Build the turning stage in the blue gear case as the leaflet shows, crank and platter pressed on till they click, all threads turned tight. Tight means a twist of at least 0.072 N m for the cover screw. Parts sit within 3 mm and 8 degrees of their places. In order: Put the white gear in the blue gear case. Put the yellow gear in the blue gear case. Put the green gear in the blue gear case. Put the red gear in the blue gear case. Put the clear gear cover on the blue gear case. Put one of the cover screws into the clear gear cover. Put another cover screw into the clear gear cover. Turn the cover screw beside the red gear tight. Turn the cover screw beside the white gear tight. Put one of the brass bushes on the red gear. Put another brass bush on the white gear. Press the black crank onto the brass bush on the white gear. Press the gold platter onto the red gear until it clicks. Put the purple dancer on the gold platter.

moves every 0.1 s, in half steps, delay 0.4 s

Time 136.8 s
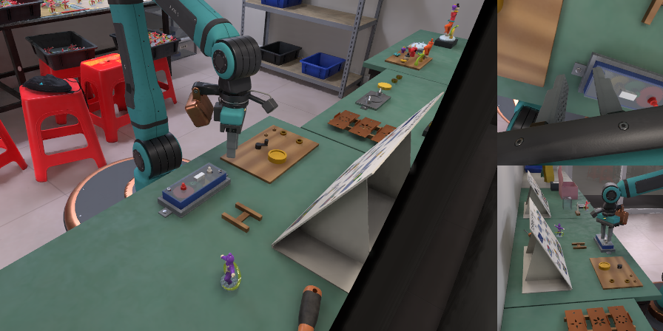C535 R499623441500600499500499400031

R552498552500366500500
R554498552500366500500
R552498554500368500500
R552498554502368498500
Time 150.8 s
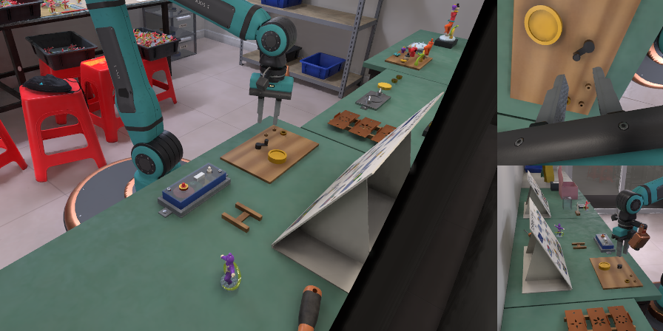C535 R522622481499600499401499512031

R517546524
R506528509
hold
hold
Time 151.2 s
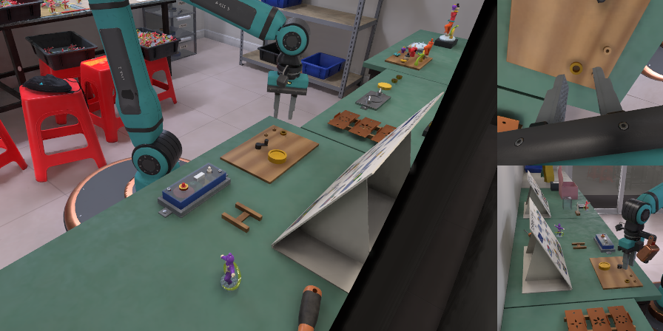C535 R534627496499600499400499507031

hold
R498498500
hold
hold
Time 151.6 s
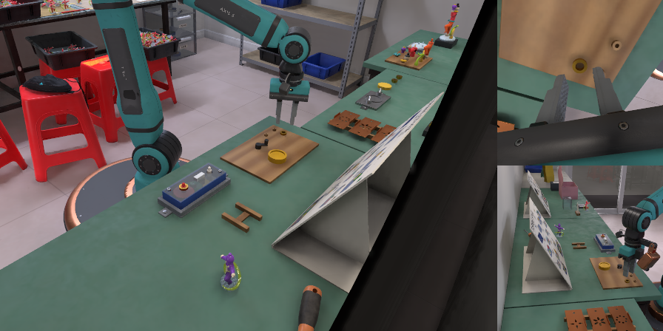C535 R535632498500600500400500506031

R498506500
R498516500
R500532500
R500540500
R500538500
R498530502
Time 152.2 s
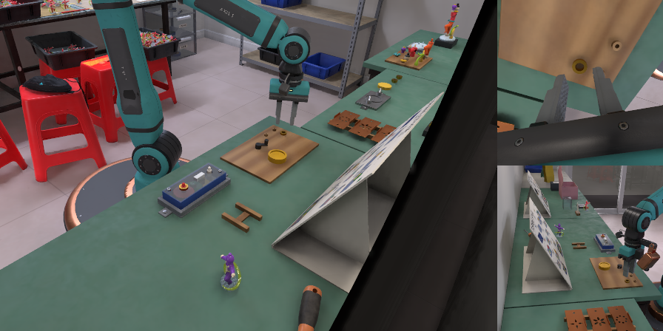C535 R535632498500600500400500506031

hold
R498506500
R498500500
R498500500500500500469
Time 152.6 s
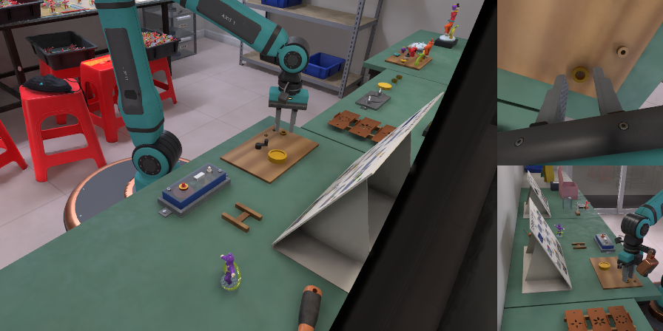C535 R535639498500600500400500506031

hold
hold
hold
hold
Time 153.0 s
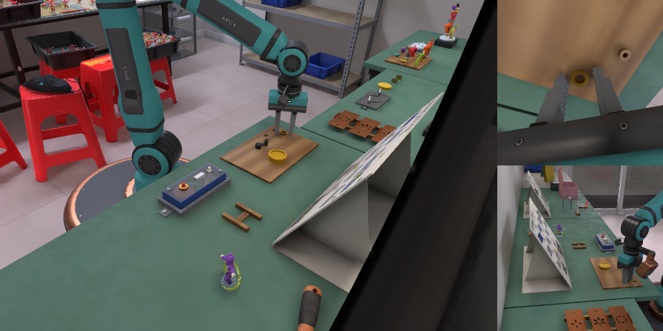C535 R535640498500600500400500506031

hold
R498486500
R498470500
R497440497
R490416490500502500500
R471410463500510500500
R448422436498518500500
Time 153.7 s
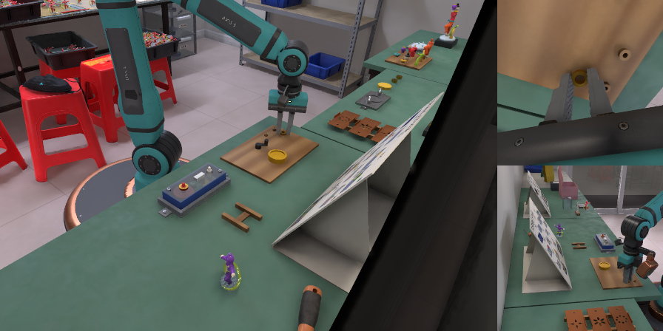C535 R535640498500600500400500506018

R429450411498526500500
R418474397498528500500
R413490390500530500500
R411498387498530502500
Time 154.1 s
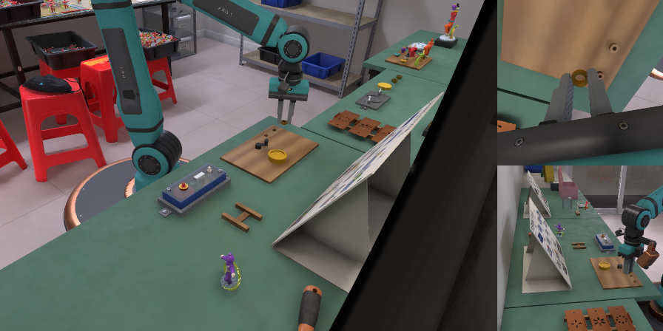C535 R534628496500600500400500507018

R411500387498532502500
R410500387498532502500
R410500387498532502500
R410500387498530502500
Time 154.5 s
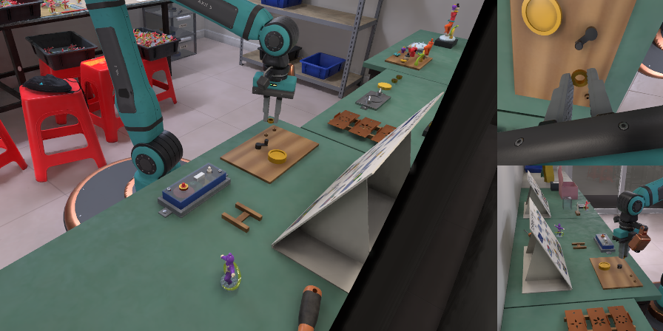C535 R521622480501600501402501522018

R410500387498530502500
R411500389498530502500
R417510399498528502500
R429520411497524503500
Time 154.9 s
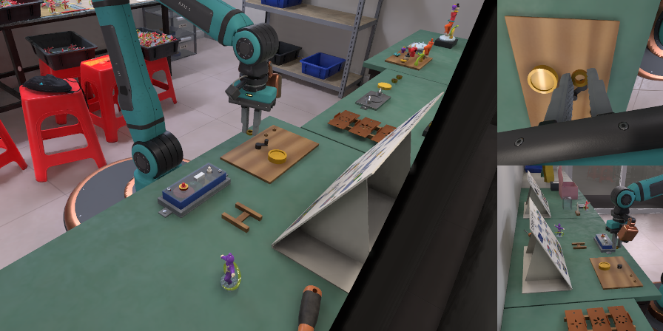C535 R507622461501600501408501540018

R451530441498518502500
R472532468
R488524487
hold
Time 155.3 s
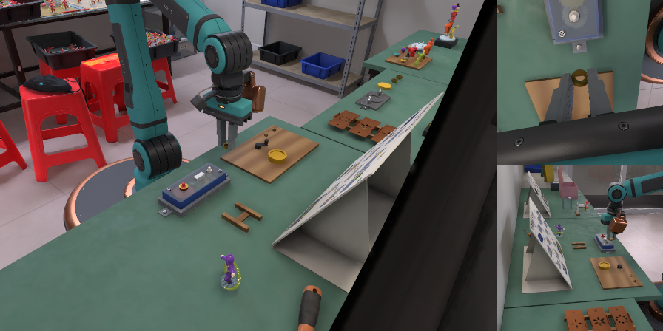C535 R492622443501600501416501555018

hold
hold
R498498502
hold
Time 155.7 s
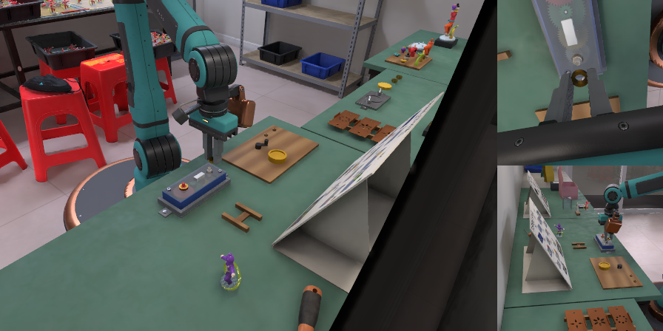C535 R486627435501600500421501561018

R495500497
R490502492
R488508487
R490514490
R493518494
R497516497
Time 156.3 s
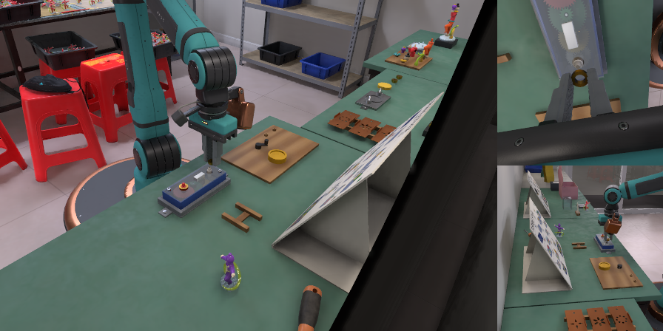C535 R486628435501600500421501561018

R498512500
R500508500
R500506502
R500506502
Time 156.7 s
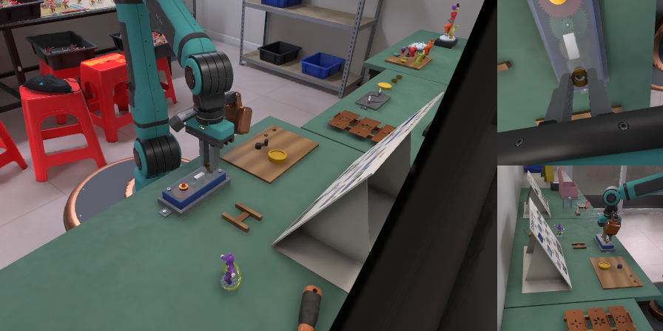C535 R484631433501600500421500561018

hold
R498504502
hold
hold
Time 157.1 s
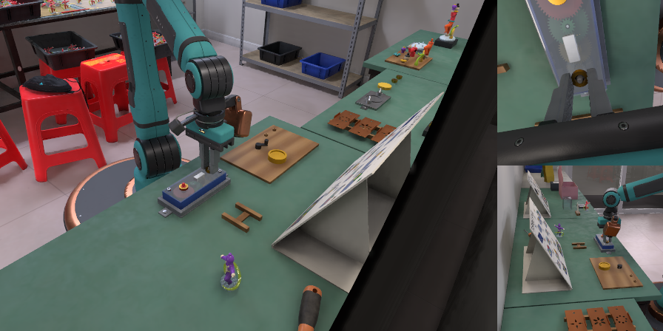C535 R484633433501600500421501561018

R498504502500500500510
hold
hold
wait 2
R500498500
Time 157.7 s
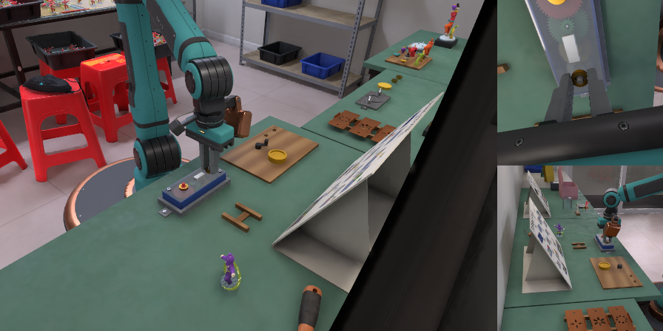C535 R484633433501600500421501561028

hold
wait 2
R498488502
R499474504
R509454516500506500500
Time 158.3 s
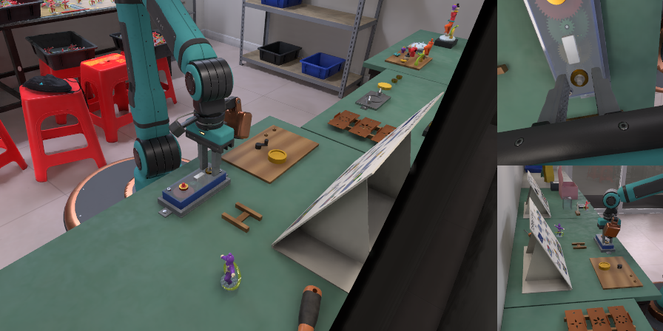C535 R484634433500600500421501561028

R522442533500514500500
R541452558500528500500
R554472581500538500500
R566490594500544500500
R569496600500546500500
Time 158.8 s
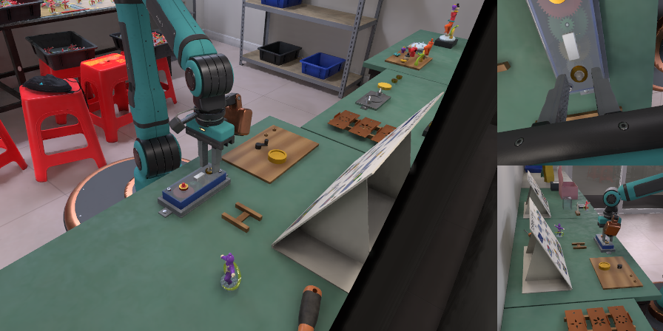C535 R485630434500600500421501562028

R571498601502546498500
R569500600502546498500
R569500600502546498500
R569502600500546498500
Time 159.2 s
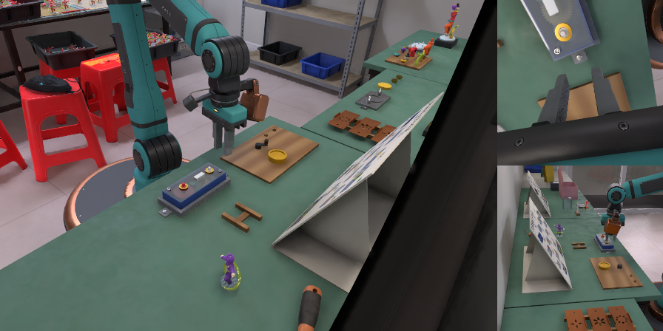C535 R493624445500600499434501576028

R563512591500540498500
R552526574500534498500
R532534550502522498500
R517534526502512498500
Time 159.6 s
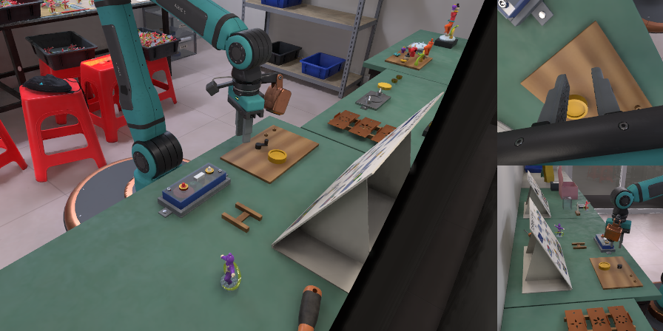C535 R504624459499600499454500589028

R506522511
hold
hold
R498500500
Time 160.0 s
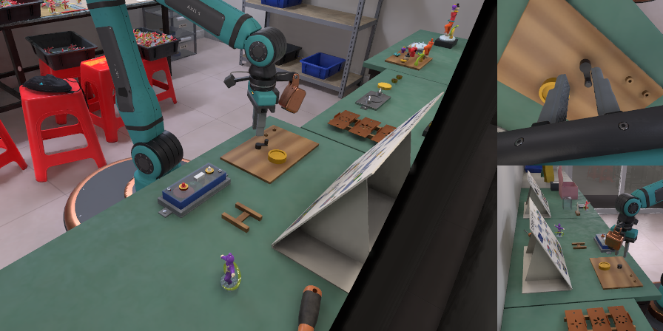C535 R515628474499600499477501597028

hold
hold
hold
R498508502
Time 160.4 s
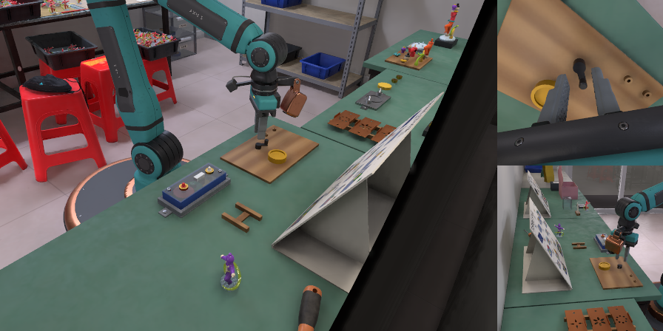C535 R516631476500600500478500598028

R498518502
R498534500
R498544500
R498542500
R498534502
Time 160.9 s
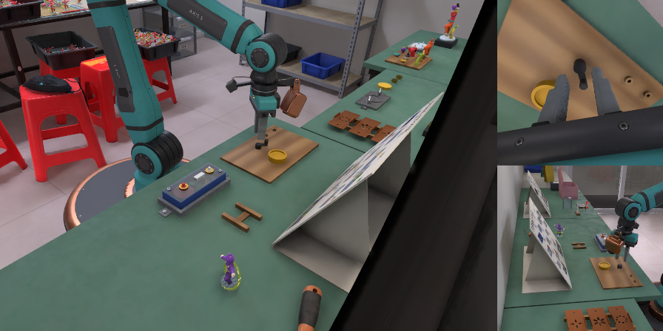C535 R516631476500600500478500598028

hold
hold
hold
R498500500500498500472
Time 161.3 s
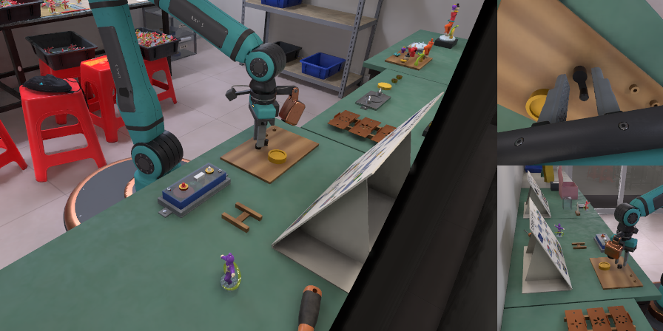C535 R515638476500600500478500598028

hold
hold
hold
hold
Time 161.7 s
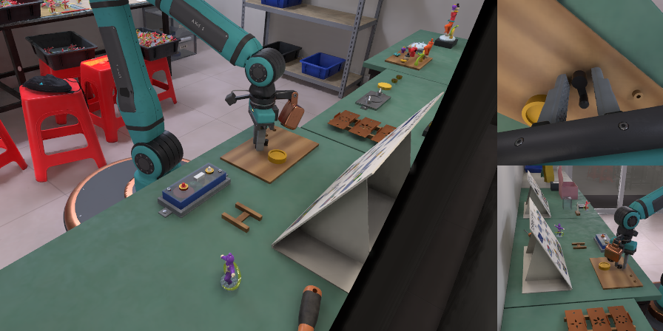C535 R515640476500600500478500598028

hold
R500486502
R498470502
R497440497
R490418490500496498500
R473414464500484500500
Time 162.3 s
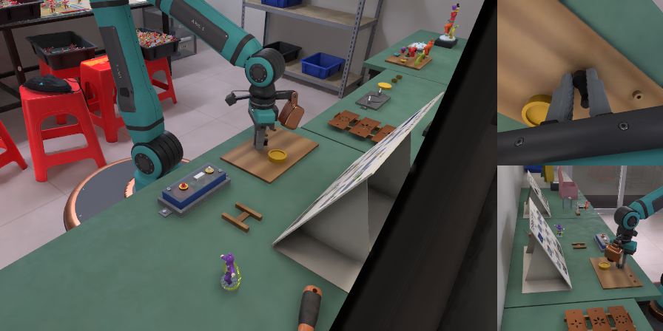C535 R515640476500600500478500597017

R454428439500470500500
R438456417500458500500
R432478406498454502500
R427492401498452502500
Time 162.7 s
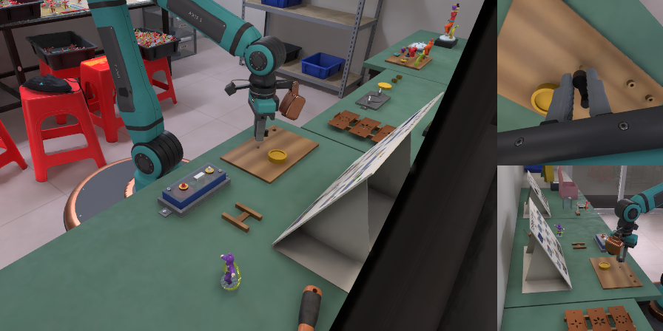C535 R515631475500600500476500597017

R425498398498452502500
R425500398498450502500
R425500400498452502500
R430504407498454502500
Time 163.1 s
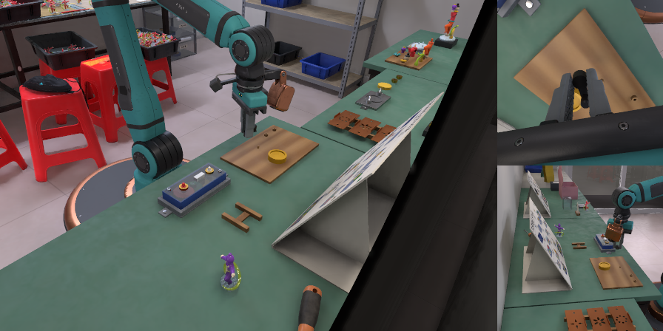C535 R505623461501600500455500589017

R438508417498460502500
R455518441498472502500
R474524466498484502500
R488520487
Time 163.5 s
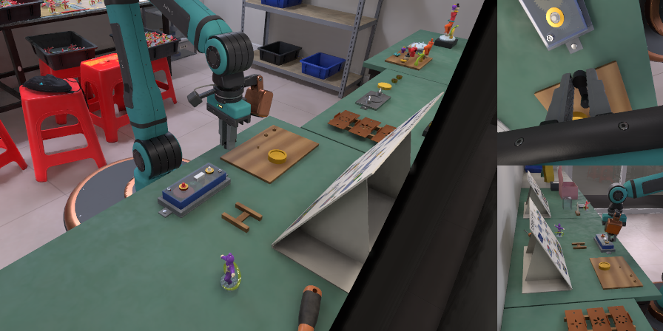C535 R493623445501600500432500573017

hold
R498502500
hold
hold
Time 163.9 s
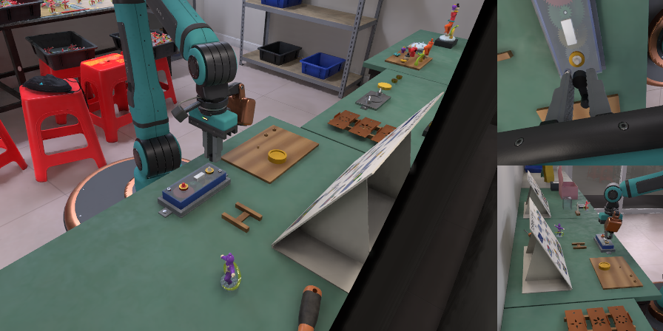C535 R486626435501600500421501561017

hold
hold
R500500500
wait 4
R495500497500502500500
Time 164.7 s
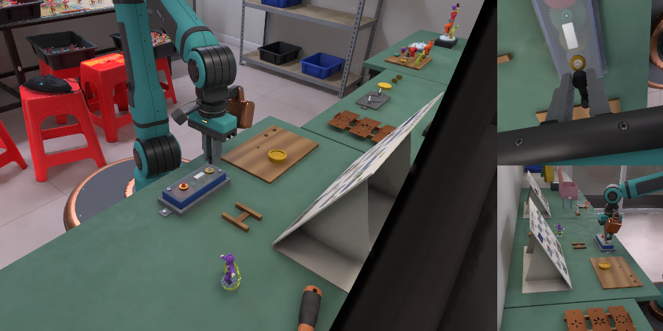C535 R486627435500600499421501561017

R493502494500506500500
R492504490500510500500
R492506490500510500500
R493508492
R495508497500504500500
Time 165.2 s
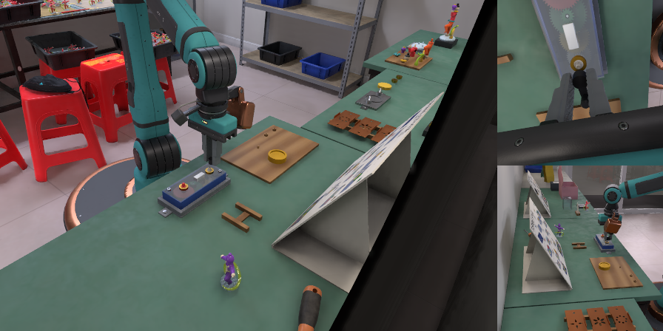C535 R485628434500600499421501561017

R496508499
R498508502
R498510502
R500510502
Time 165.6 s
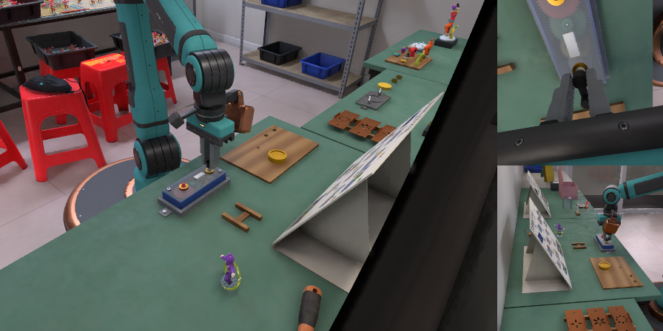C535 R484629433500600500424500565017

hold
hold
R498502500
hold
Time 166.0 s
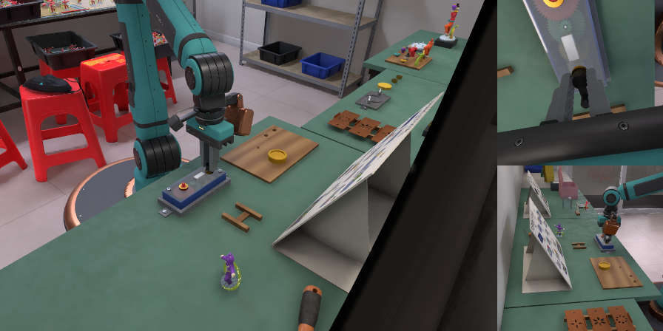C535 R484631433500600500425500566017

hold
hold
R498506502
R498512502
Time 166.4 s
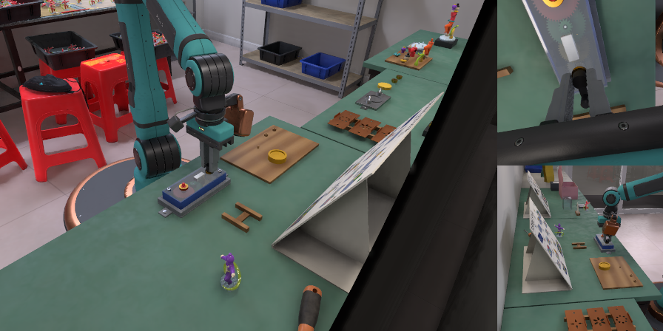C535 R484631433500600500425500566017

R500516502
R500520500
R500520500
hold
hold
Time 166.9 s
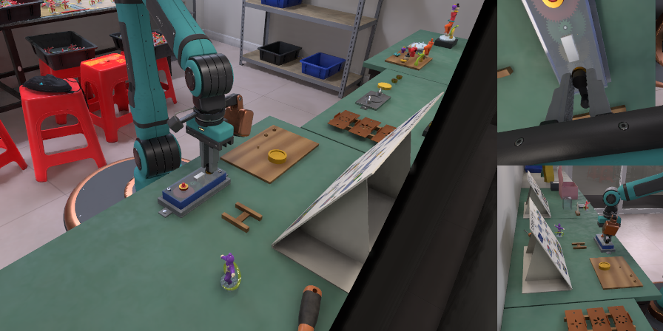C535 R484631433500600499425501566017

R498514500
R498508500
R498500500
R500494502
hold
R498494502
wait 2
